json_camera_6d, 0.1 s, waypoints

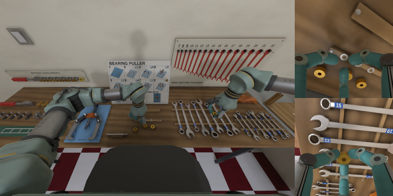R 383 88 557, 0 69 73, 40 -67 63, 19, tips 0 -17 146, 15 9 146, -16 10 146. L -47 133 621, 0 69 73, 50 -63 60, 22, tips 0 19 132, 16 -10 133, -16 -9 133. Base. Head 0 46. Camera 567, 0 -69 -73
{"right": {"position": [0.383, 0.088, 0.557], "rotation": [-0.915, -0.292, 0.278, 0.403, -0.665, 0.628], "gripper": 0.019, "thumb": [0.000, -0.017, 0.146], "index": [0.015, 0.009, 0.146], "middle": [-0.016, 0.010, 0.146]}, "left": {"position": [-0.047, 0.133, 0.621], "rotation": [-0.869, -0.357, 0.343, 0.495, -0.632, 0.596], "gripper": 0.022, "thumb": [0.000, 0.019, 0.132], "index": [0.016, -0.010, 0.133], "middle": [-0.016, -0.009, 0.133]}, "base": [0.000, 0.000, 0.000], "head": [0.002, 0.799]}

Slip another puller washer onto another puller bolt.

{"right": {"position": [0.383, 0.088, 0.557], "rotation": [-0.914, -0.296, 0.278, 0.406, -0.669, 0.623], "gripper": 0.004, "thumb": [-0.002, -0.004, 0.140], "index": [-0.003, 0.000, 0.137], "middle": [0.003, 0.000, 0.135]}, "left": {"position": [-0.046, 0.144, 0.633], "rotation": [-0.869, -0.358, 0.342, 0.495, -0.633, 0.595], "gripper": 0.021, "thumb": [0.000, 0.019, 0.132], "index": [0.017, -0.010, 0.133], "middle": [-0.017, -0.009, 0.133]}, "base": [0.000, 0.000, 0.000], "head": [0.008, 0.800]}
